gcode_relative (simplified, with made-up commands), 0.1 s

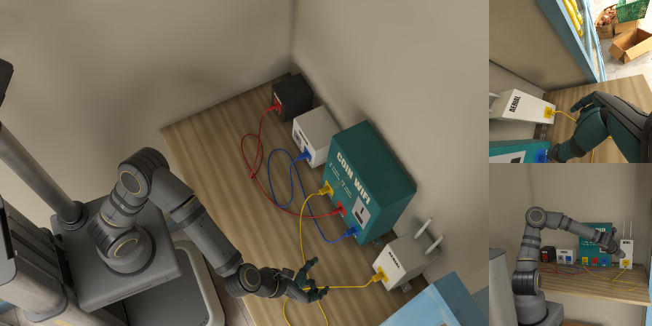R 484 -290 1016, 89 32 -32, 6 -79 -62, 46, tips 13 0 104, 12 80 105, 5 37 62. Base. Camera 251 -518 2254, 13 41 -90, 93 -37 -4

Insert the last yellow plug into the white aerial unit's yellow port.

M2
